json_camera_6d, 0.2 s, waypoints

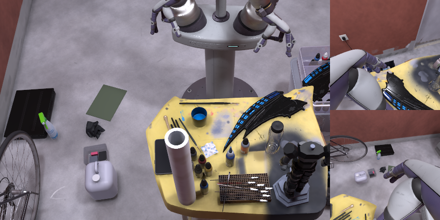R 3 -299 1470, 14 87 48, -73 -24 64, 106, tips 16 -12 136, 28 115 137, 6 116 138, -11 35 99. L 411 -225 1462, -11 85 51, -99 -8 -9, 106, tips 16 12 136, 28 -115 137, 5 -116 138, -11 -31 88. Camera 1423, -11 -56 -82
{"right": {"position": [0.003, -0.299, 1.470], "rotation": [-0.673, 0.439, -0.595, -0.726, -0.240, 0.644], "gripper": 0.106, "thumb": [0.016, -0.012, 0.136], "index": [0.028, 0.115, 0.137], "middle": [0.006, 0.116, 0.138], "ring": [-0.011, 0.035, 0.099]}, "left": {"position": [0.411, -0.225, 1.462], "rotation": [0.035, 0.515, -0.856, -0.993, -0.079, -0.088], "gripper": 0.106, "thumb": [0.016, 0.012, 0.136], "index": [0.028, -0.115, 0.137], "middle": [0.005, -0.116, 0.138], "ring": [-0.011, -0.031, 0.088]}}

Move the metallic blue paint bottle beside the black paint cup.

{"right": {"position": [0.003, -0.295, 1.473], "rotation": [-0.644, 0.457, -0.613, -0.745, -0.192, 0.639], "gripper": 0.099, "thumb": [0.016, -0.004, 0.137], "index": [0.027, 0.106, 0.138], "middle": [0.005, 0.107, 0.138], "ring": [-0.011, 0.031, 0.089]}, "left": {"position": [0.408, -0.220, 1.461], "rotation": [0.034, 0.515, -0.857, -0.993, -0.079, -0.087], "gripper": 0.099, "thumb": [0.016, 0.004, 0.137], "index": [0.027, -0.106, 0.138], "middle": [0.005, -0.107, 0.138], "ring": [-0.011, -0.030, 0.088]}}
